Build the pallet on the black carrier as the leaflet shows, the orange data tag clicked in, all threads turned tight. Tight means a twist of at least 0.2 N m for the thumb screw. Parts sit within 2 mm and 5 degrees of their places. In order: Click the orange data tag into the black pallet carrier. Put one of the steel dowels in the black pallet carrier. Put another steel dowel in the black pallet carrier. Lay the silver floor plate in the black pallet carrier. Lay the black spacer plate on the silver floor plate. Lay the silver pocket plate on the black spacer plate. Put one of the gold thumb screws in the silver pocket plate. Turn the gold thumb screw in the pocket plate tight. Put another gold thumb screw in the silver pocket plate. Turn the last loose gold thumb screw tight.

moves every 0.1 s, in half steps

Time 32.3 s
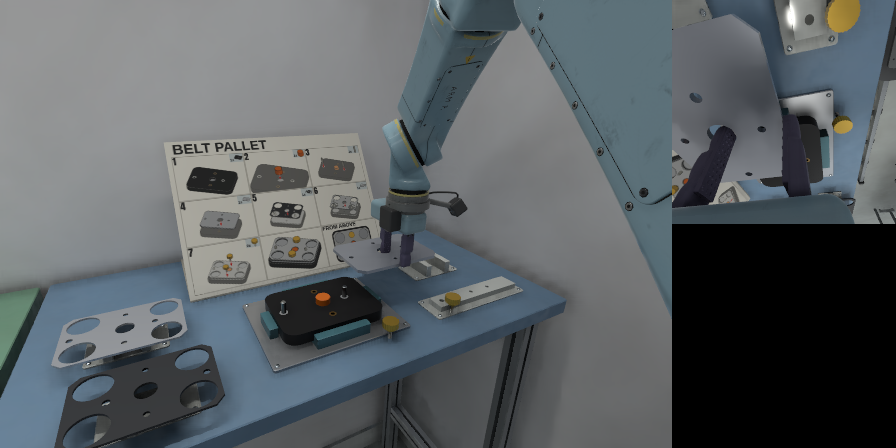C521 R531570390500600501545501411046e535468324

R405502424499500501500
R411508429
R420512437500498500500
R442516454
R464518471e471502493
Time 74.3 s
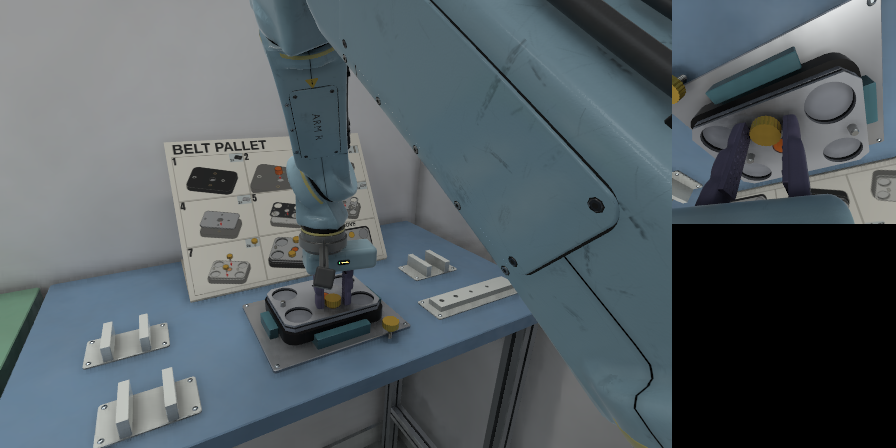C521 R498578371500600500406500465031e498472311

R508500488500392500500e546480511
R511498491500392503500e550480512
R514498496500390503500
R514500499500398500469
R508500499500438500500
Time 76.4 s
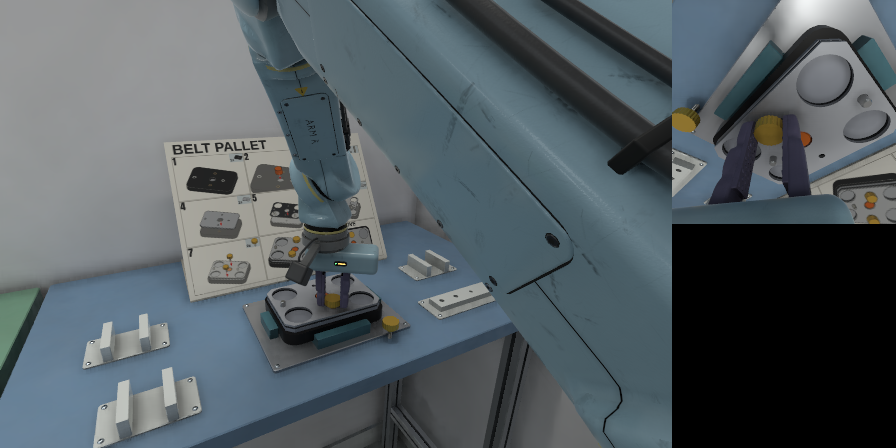C521 R499578373499600500403499524024e493476310

R505502510500610497500
R508502509500610497500
R509502508499610499500
R510504506499610499500
R511504502499610499500e457546494
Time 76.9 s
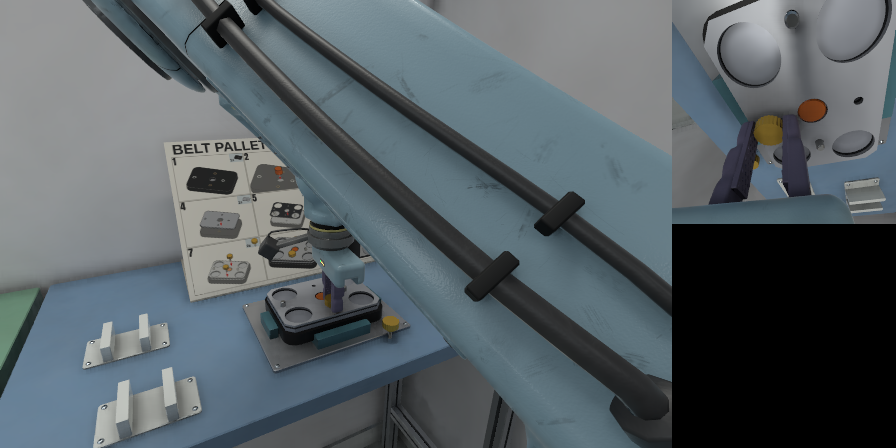C521 R500578375499600500464499593024e481485308

R513504501499610499500
R513504498497610497500
R512504495497610497500
R511504494499610499500
R509504492499610499500e464556492
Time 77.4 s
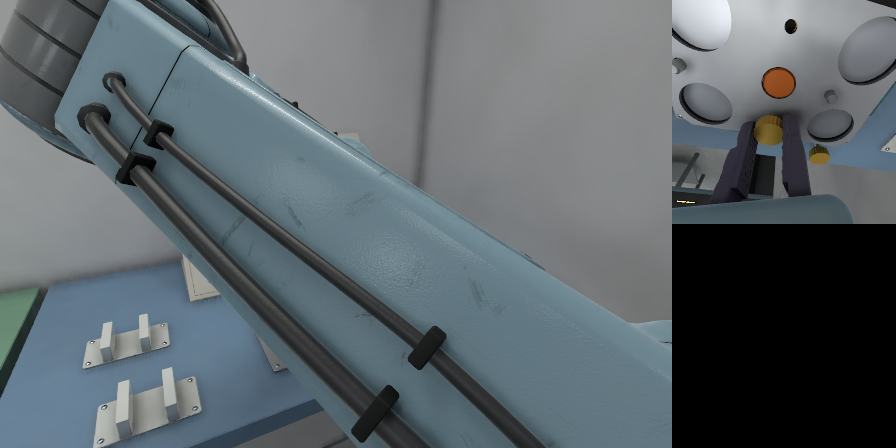C521 R503578375499600501571500570024e471498306

R508504491499610499500
R505504488499610499500
R503504487499612499500
R501506487497612497500
R499506489497602497510e475562492
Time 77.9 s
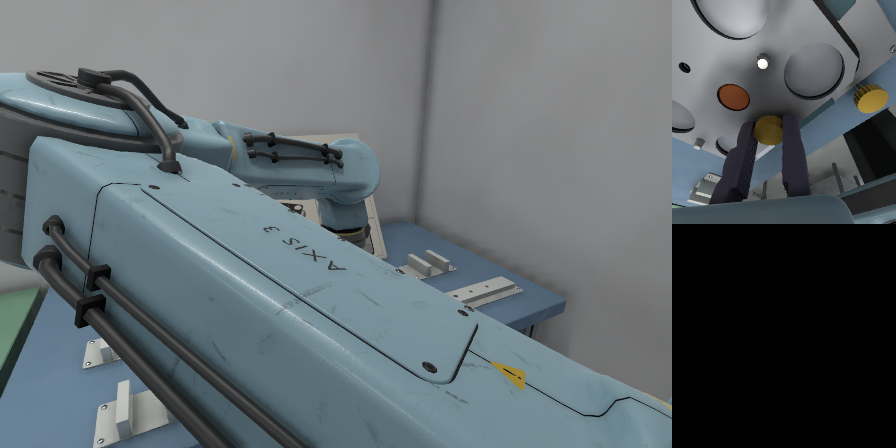C521 R504578372499600500596501472024e463512303

R499506492500564497508
hold
hold
R501502501497492500500
R506500505499452501500
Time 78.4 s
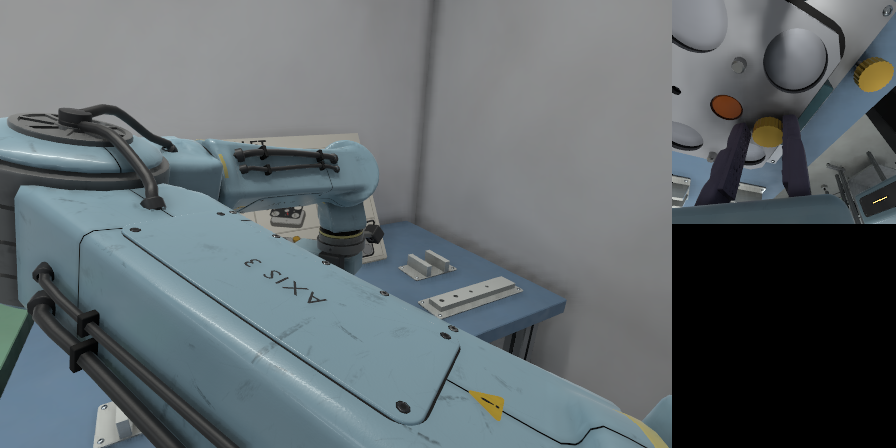C521 R504578372500600500592500462032e461517303

R508500509501410501500
R505498512501392501500
R499498513500390500500
R497498513500390500500e528452511
R492500512500388503500e530452511
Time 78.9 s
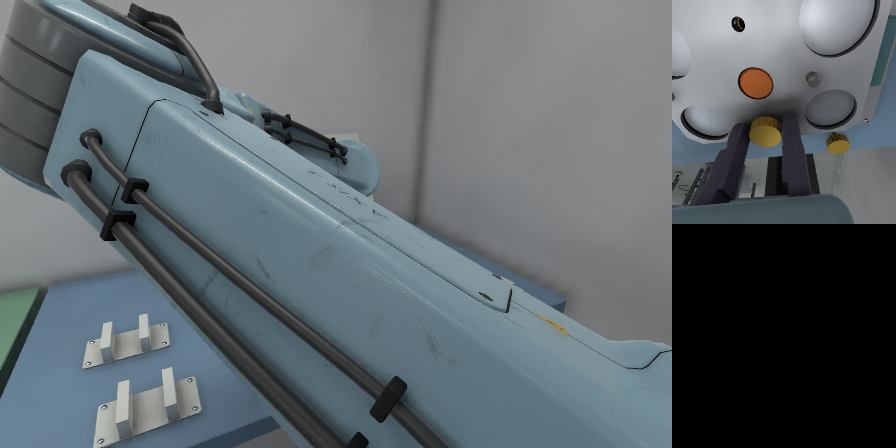C521 R505578375500600500581500559032e468503305

R491500510500390503500e533454514
R488498511501390501500
R485498505500390500500
R485498502500390500500
R486498501501390501500
